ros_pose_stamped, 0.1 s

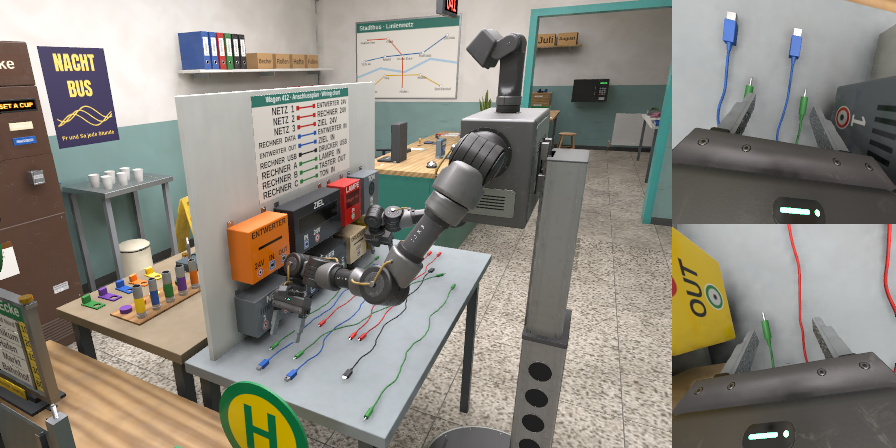R 563 -342 883, 1 -43 -90, -100 -3 0, 76. L 560 390 890, 2 43 -90, 100 -7 -1, 76. Base. Camera -155 1329 1622, 47 -83 -32, -87 -48 -3
right_pose: {position: {x: 0.5634, y: -0.3417, z: 0.8831}, orientation: {x: 0.699, y: -0.680, z: 0.159, w: 0.153}}
right_gripper: {position: 0.0760}
left_pose: {position: {x: 0.5598, y: 0.3897, z: 0.8899}, orientation: {x: -0.714, y: -0.664, z: -0.160, w: 0.155}}
left_gripper: {position: 0.0760}
base: {forward: 0.0000, left: 0.0000, turn_left: 0.000}

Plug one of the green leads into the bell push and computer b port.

right_pose: {position: {x: 0.5644, y: -0.3404, z: 0.8678}, orientation: {x: 0.691, y: -0.688, z: 0.158, w: 0.155}}
left_pose: {position: {x: 0.5647, y: 0.3894, z: 0.8801}, orientation: {x: -0.696, y: -0.682, z: -0.156, w: 0.159}}
